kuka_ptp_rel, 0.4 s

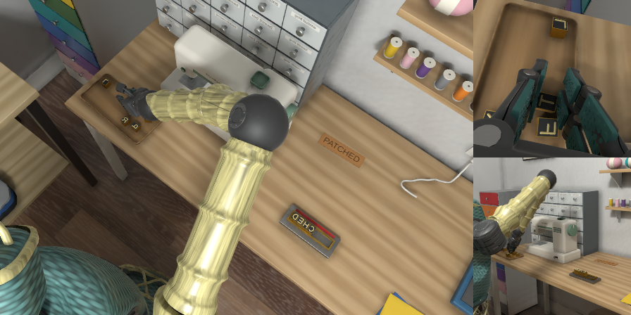R joints 119 0 44 106 26 8 97, 677 278 47, 24 64 -73, 94 -34 1, 23. Torso joints 541. Camera 176 -281 1286, 36 11 -93, 44 -90 6

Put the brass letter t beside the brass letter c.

PTP_REL {A1 1.61, A2 -0.11, A3 -0.08, A4 0.35, A5 0.85, A6 -0.84, A7 0.28}
GRIP(14.3)
